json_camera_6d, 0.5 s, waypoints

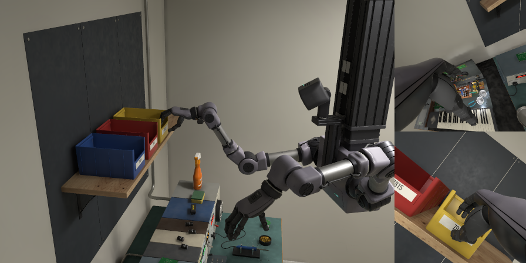R -152 -27 1908, -67 68 28, -74 -64 -21, 38, tips 15 20 124, 23 73 125, 5 73 125, -13 74 122, -34 75 109. L 151 295 1193, 0 94 35, 98 -6 16, 96, tips 15 12 123, 26 -105 124, 5 -106 125, -16 -106 122, -40 -102 103. Base. Camera 705, 0 -94 -35
{"right": {"position": [-0.152, -0.027, 1.908], "rotation": [-0.034, 0.346, -0.937, -0.737, -0.642, -0.210], "gripper": 0.038, "thumb": [0.015, 0.020, 0.124], "index": [0.023, 0.073, 0.125], "middle": [0.005, 0.073, 0.125], "ring": [-0.013, 0.074, 0.122], "little": [-0.034, 0.075, 0.109]}, "left": {"position": [0.151, 0.295, 1.193], "rotation": [-0.173, -0.340, 0.924, 0.985, -0.057, 0.164], "gripper": 0.096, "thumb": [0.015, 0.012, 0.123], "index": [0.026, -0.105, 0.124], "middle": [0.005, -0.106, 0.125], "ring": [-0.016, -0.106, 0.122], "little": [-0.040, -0.102, 0.103]}, "base": [0.000, 0.000, 0.000]}

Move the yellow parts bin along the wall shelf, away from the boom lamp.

{"right": {"position": [-0.165, -0.006, 1.918], "rotation": [-0.035, 0.347, -0.937, -0.735, -0.644, -0.211], "gripper": 0.024, "thumb": [0.015, 0.027, 0.124], "index": [0.023, 0.066, 0.125], "middle": [0.005, 0.065, 0.125], "ring": [-0.013, 0.064, 0.122], "little": [-0.032, 0.066, 0.109]}, "left": {"position": [0.151, 0.295, 1.193], "rotation": [-0.174, -0.340, 0.924, 0.985, -0.058, 0.164], "gripper": 0.096, "thumb": [0.015, 0.012, 0.123], "index": [0.026, -0.105, 0.124], "middle": [0.005, -0.106, 0.125], "ring": [-0.016, -0.106, 0.122], "little": [-0.040, -0.102, 0.103]}, "base": [0.000, 0.000, 0.000]}
